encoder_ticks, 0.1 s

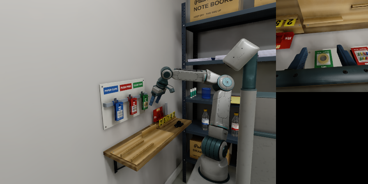R joints -74 -29 -44 103 -35 77 36, 439 -3 232, 44 -3 -90, 7 100 0, 70. Torso joints 259. Camera -53 885 470, 57 -81 -15, -82 -57 -5
1201,1716,1545,3223,1650,2919,2457,70,259

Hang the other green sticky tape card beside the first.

1255,1655,1661,3277,1642,2970,2509,80,259
